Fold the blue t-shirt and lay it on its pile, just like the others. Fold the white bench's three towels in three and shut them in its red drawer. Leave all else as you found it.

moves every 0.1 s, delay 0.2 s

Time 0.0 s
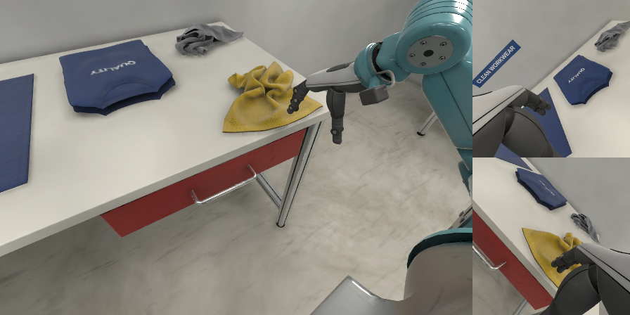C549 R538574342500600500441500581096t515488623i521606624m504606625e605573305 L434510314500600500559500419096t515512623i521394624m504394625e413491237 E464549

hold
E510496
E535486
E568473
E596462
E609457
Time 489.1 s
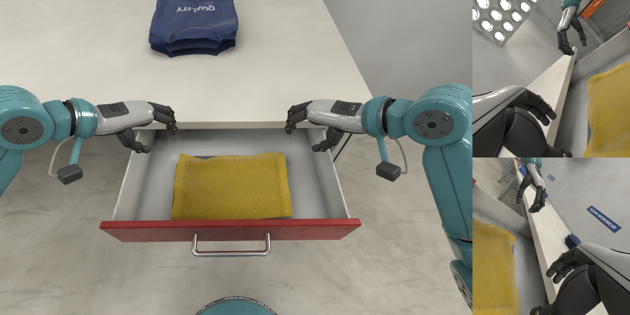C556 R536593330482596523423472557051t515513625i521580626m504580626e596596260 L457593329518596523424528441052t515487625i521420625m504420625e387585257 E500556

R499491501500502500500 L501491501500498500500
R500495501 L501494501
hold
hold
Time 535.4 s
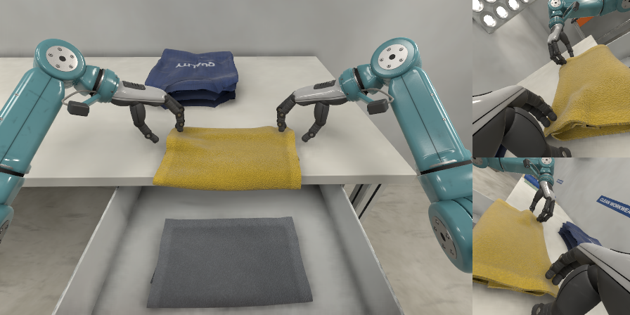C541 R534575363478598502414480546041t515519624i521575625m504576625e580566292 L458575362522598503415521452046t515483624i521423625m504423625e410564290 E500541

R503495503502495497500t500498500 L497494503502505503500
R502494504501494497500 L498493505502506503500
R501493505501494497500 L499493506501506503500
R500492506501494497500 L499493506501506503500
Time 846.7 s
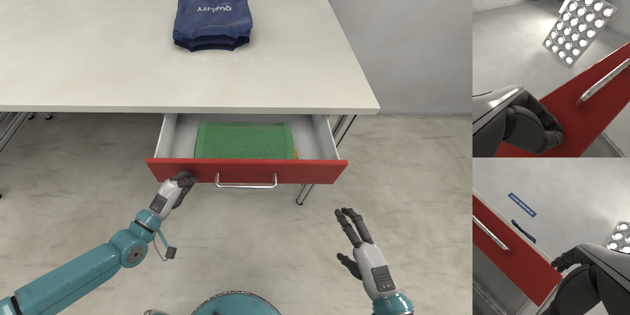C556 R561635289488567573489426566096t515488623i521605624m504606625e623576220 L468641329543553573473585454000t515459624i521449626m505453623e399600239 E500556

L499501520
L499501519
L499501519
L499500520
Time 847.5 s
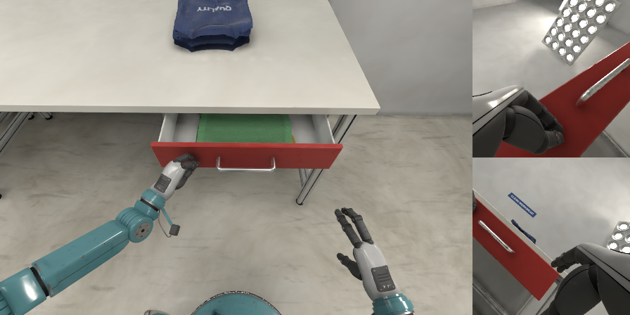C556 R561635289488567573489426566096t515488623i521605624m504606625e623576220 L468641342543553573473585454000t515459624i521449626m505453623e402601248 E500556

L499501519
L499500520
L499500520
L499500519
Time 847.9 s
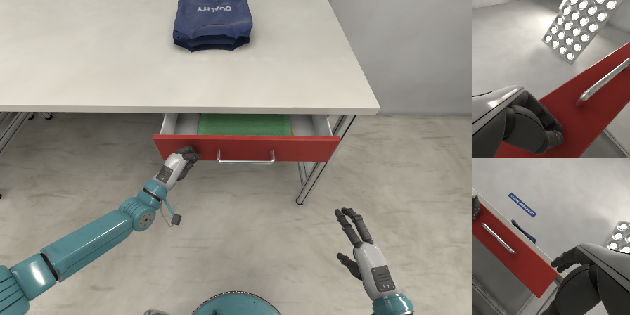C556 R561635289488567573489426566096t515488623i521605624m504606625e623576220 L468641349543553573473585454000t515459624i521449626m505452623e404601254 E500556

L499500519
L499501519t500495499
L499501520
L499500519
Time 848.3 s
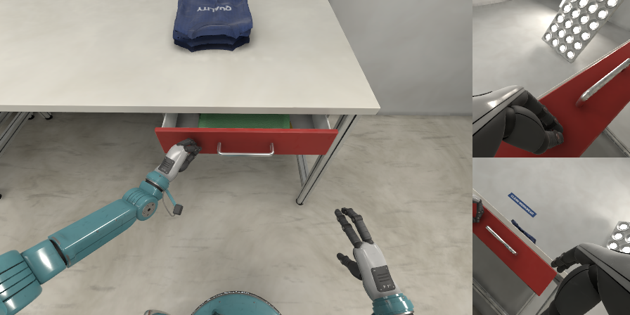C556 R561635289488567573489426566096t515488623i521605624m504606625e623576220 L468641356543553573473585454000t515459624i521449626m505453623e408600261 E500556

L499500518t500496499
L499500516
L499500514
L499500513
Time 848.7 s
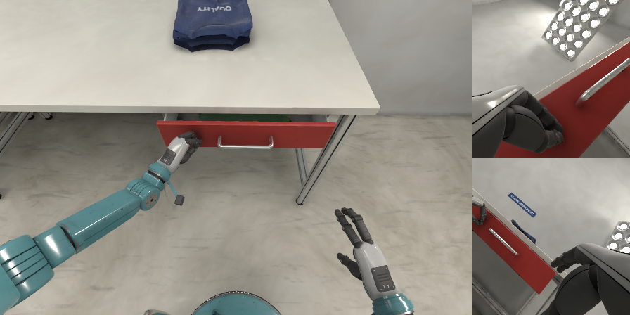C556 R561635289488567573489426566096t515488623i521605624m504606625e623576220 L468641362543553573473585454000t515459624i521449626m505453623e410599265 E500556

L499500512
L499501511
hold
hold
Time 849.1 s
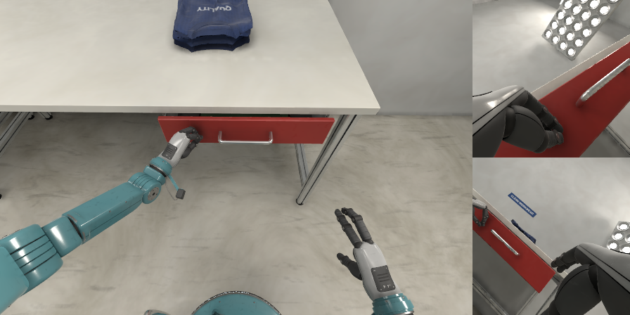C556 R561635289488567573489426566096t515488623i521605624m504606625e623576220 L468641367543553573473585454000t515459624i521449626m505453623e413598269 E500556

hold
L499500505
L499500507
L499500508
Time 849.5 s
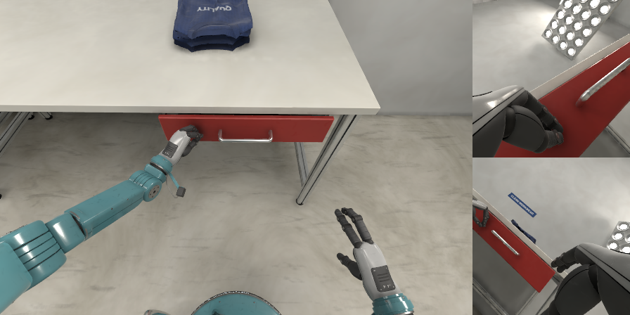C556 R561635289488567573489426566096t515488623i521605624m504606625e623576220 L468641368543553573473585454000t515459624i521449626m504452623e414597270 E500556

L499500508
L499501508
L499501507
L499500507
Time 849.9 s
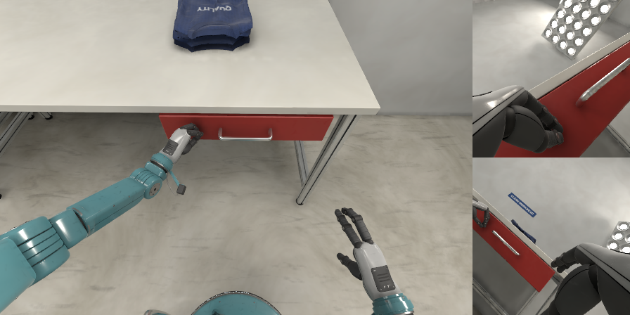C556 R561635289488567573489426566096t515488623i521605624m504606625e623576220 L468641370543553573473585454000t515459624i521449626m505453623e415597271 E500556

L499500506
L499500505
L499500504
hold
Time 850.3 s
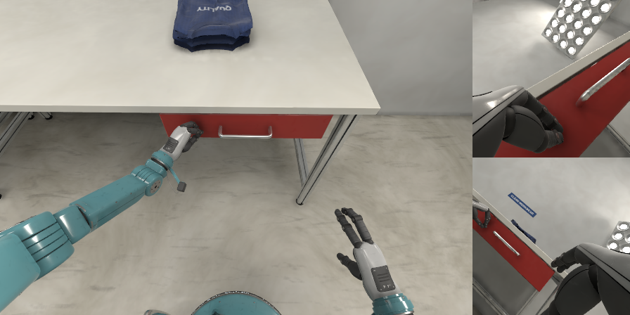C556 R561635288488567573489426566096t515488623i521605624m504606625e623576220 L468641372543553573473585454000t515459624i521449626m504452624e417596273 E500556

hold
L499500504
hold
L499501505
L499501506
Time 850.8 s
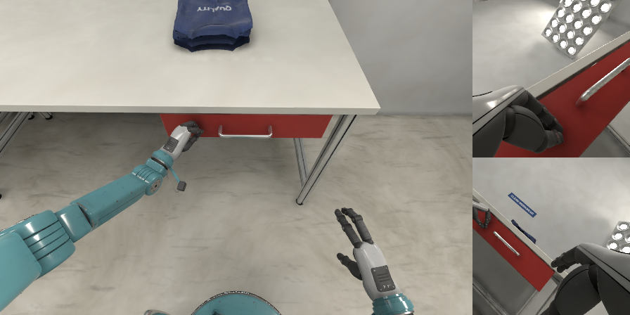C556 R561635289488567573489426566096t515488623i521605624m504606625e623576220 L468641372543553573473585454000t515459624i521449626m505453623e417596274 E500556

hold
Li500502499
Lt500497498
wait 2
L499501502
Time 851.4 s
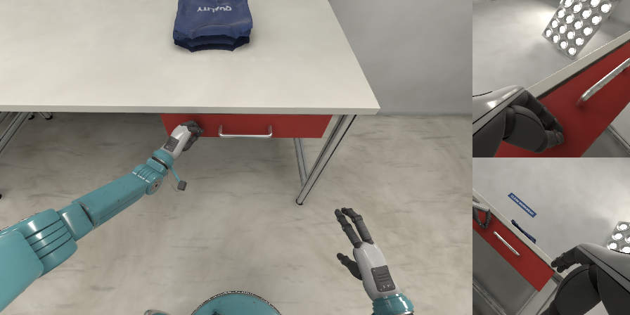C556 R561635289488567573489426566096t515488623i521605624m504606625e623576220 L468641373543553573473585455000t515460624i521449625m505454623e417596275 E500556

L499501500
L499501498t500496499i500502499
L499501496
L499500494
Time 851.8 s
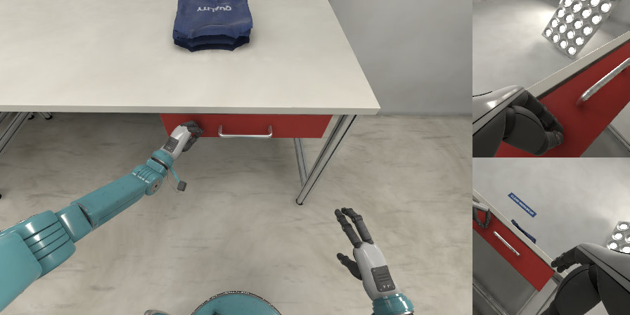C556 R561635288488567573489426566096t515488623i521605624m504606625e623576220 L468641372543553573473585454000t515460624i521449625m504452623e417596274 E500556

L500500492e492500495
L500500491
L500500491
L499500490
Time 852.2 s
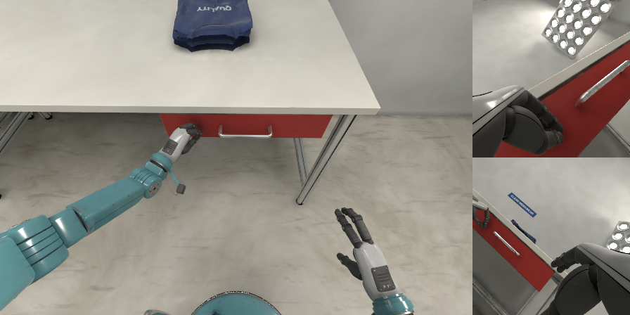C556 R561635288488567573489426566096t515488623i521605624m504606625e623576220 L468641369543553573473585454000t515459624i522449625m504450624e414597271 E500556

L499499489
L499499488
L498500488
L498500487
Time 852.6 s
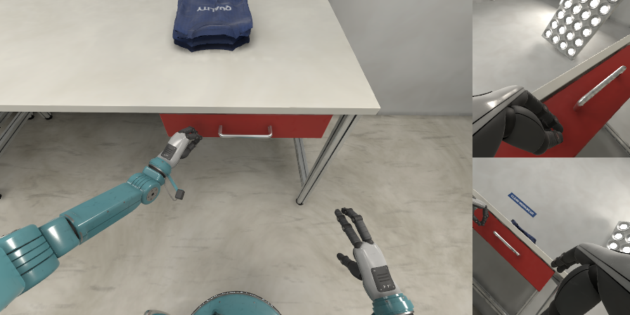C556 R561635288488567573489426566096t515488623i521605624m504606625e623576220 L468641365543553573473584454000t515459624i522449625m504450624e411597268 E500556

L499499485
L498499484500499500500t500499500i499501500m500498501
L498499483t500502500i500497500m500496500
L497498483499498501500t500509501i500490501m500490501
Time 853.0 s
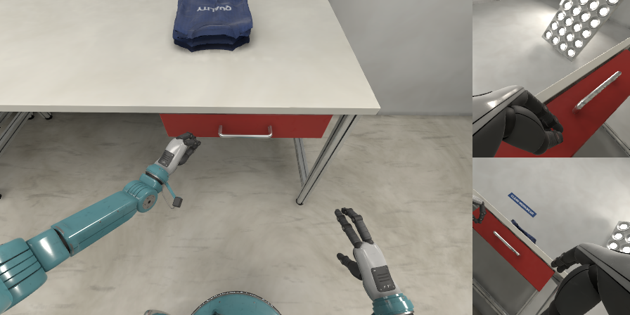C556 R561635288488567573489426566096t515488623i521605624m504606625e623576220 L467641358542554573473584454000t515459624i522449625m504450625e407599261 E500556

L497498482498497501500t500503501i500496500m500495501
L496498481498497501500t500507501i500493500m500492501
L495498480499497501500t500502500i499498499m500498500
L494497480499497501500t500507500i500493500m500493500
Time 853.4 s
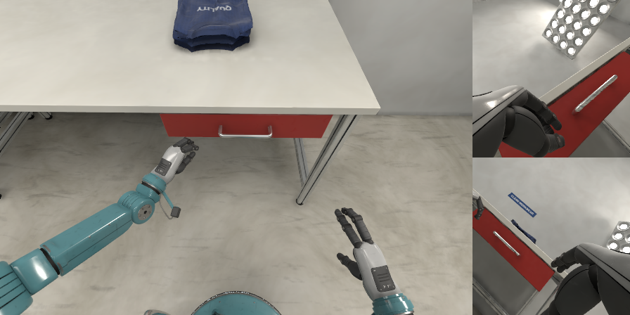C556 R561635288488567573489426566096t515488623i521605624m504606625e623576220 L466640350539556573474583451007t515464625i521442626m504442626e404601251 E500556

L493496480499497500500t501501500i500499500m500499500e492500477
L493496479498497500500t501506500i500494500m500494500
L492496479498497501500t500501500i500498500m500499500
L492497479499497501500t500507500i500493500m500493500
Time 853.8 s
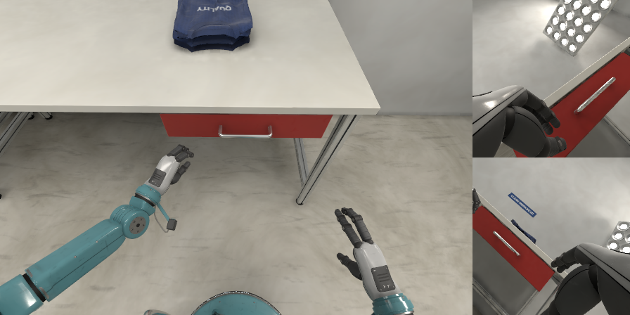C556 R561635288488567573489426566096t515488623i521605624m504606625e623576220 L462638342535558574476582448016t515469625i521438625m504437626e401601241 E500556

L492497480499497501500t500502500i500499500m500499500
L492497480498497501500t500507500i500494500m500494500
L493496480498497501500t500501500i500499500m500499500
L493496480499497500500t500506500i500493500m500493500
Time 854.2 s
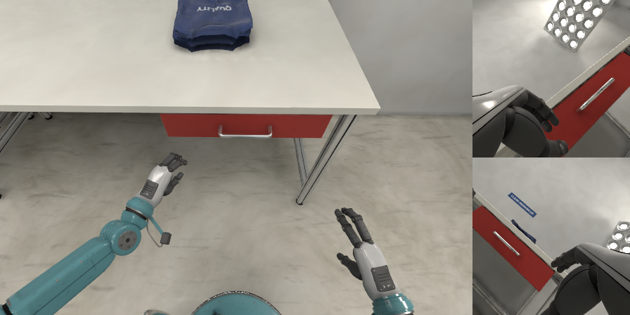C556 R561635288488567573489426566096t515488623i521605624m504606625e623576220 L459637334531560574476580445025t515473625i521433625m504433626e400601232 E500556

L493497481499497500500t500501500i500499500m500499500
L492498482498497501500t500506500i500494500m500494500
L492498483498497501500t500502500i500499500m500499500
L493497484499497500500t500507500i500494500m500494500e497494483
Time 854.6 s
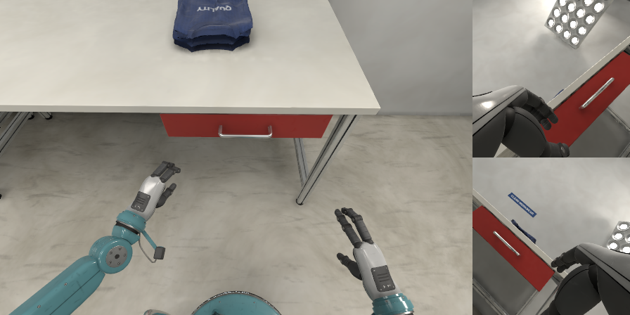C556 R561635288488567573489426566096t515488623i521605624m504606625e623576220 L456636325528562574478579442034t515477625i521429625m504429626e399600222 E500556

L493497485499498500500t500501500i500499500m500499500
L493498486499498501500t500506500i500494500m500494500
L493498486499498501500t500501500i500499500m500499500
L494498487499498500500t500507500i500494500m500494500
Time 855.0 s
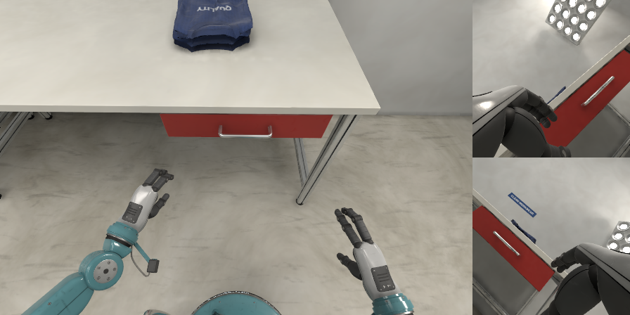C556 R561635288488567573489426566096t515488623i521605624m504606625e623576220 L453635319525564573480577440043t515482625i521424625m504424626e399598214 E500556

L494498488499498500500t500501500i500499500m500499500
L494498490499498500500t500506500i500494500m500494500
L495498491499498500500t500501500i500499500m500499500
L495499492499498500500t500507500i500493500m500493500
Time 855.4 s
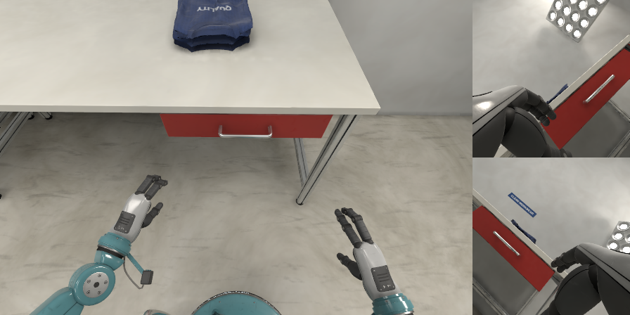C556 R561635288488567573489426566096t515488623i521605624m504606625e623576220 L450634313522565573481576438052t515487625i521420625m504419626e398595206 E500556

L496499492t501502500i500498500m500498500
L497499493499499501500t501507500i500493500m500493500
L496499493499499501500t500503500i500498500m500498500
L496499494t500508500i500493500m500493500
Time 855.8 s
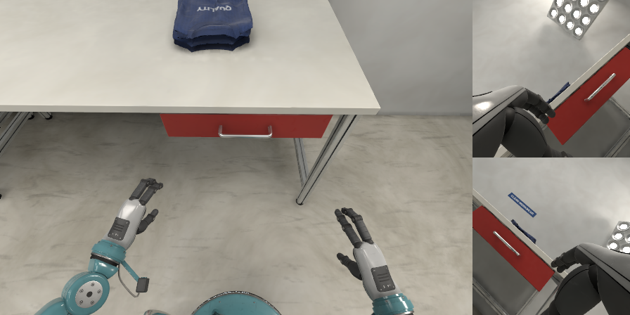C556 R561635288488567573489426566096t515488623i521605624m504606625e623576220 L448633310520566572482575437061t515491625i521415626m504415626e398593203 E500556

L497499495500499500500t500503500i500497500m500497500
L497499495t500508500i500492500m500492500
L498499495499499500500t500511500i500489500m500489500
L498500497t500514498i500487498m500485499
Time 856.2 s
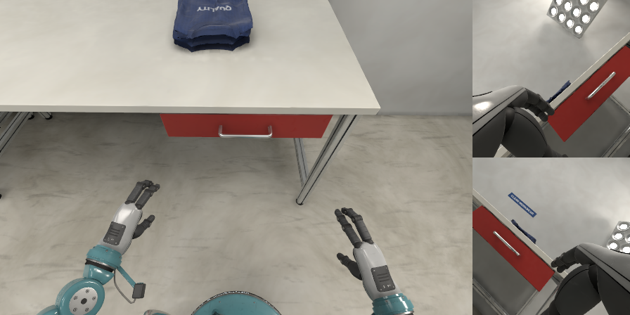C556 R561635288488567573489426566096t515488623i521605624m504606625e623576220 L446633307519567572483575436073t515497625i521409626m504409626e398592201 E500556

Li500491498
hold
hold
E504491
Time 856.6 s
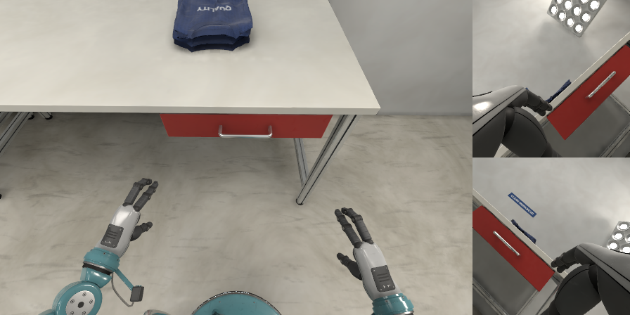C556 R561635288488567573489426566096t515488623i521605624m504606625e623576220 L446633306518567572483574435096t515511623i521398625m504394625e398591199 E500556

E516468
E532440
E542422
E540425
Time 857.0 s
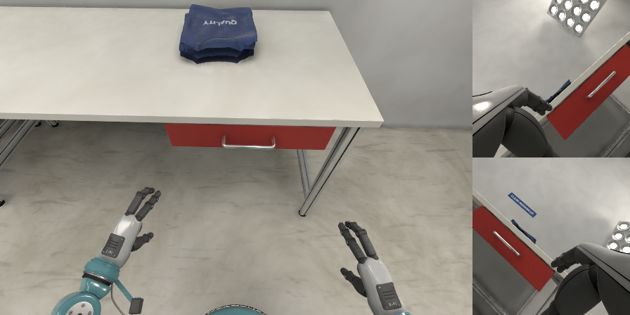C552 R562636285490567574491426566096t515488623i521605624m504606625e622577215 L448634307521567571481574435096t515512623i521397625m504393625e396592202 E502552

E527449
hold
hold
hold
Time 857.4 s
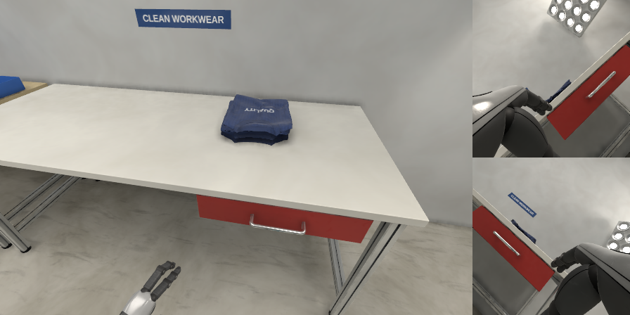C536 R570642272502567574502426567096t515488623i521605624m504606625e618582193 L460639311532567567471574439096t515512623i521397625m504393625e393597215 E511535

hold
hold
hold
hold
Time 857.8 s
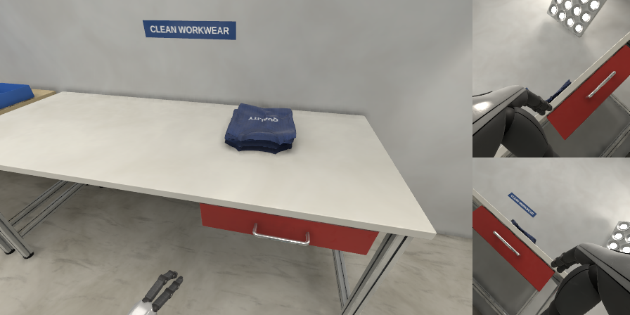C535 R570642271503567574502426567096t515488623i521605624m504606625e617582191 L461639311532567567470574439096t515512623i521397625m504393625e393597216 E512534

hold
hold
hold
hold
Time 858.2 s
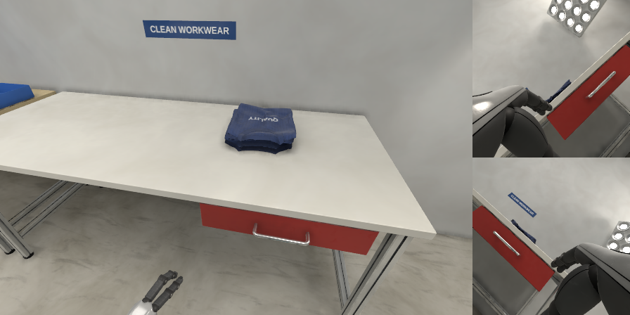C535 R570642271503567574502426567096t515488623i521605624m504606625e617582191 L461639311532567566470574439096t515512623i521397625m504393625e393597216 E512534

hold
hold
hold
hold
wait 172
done
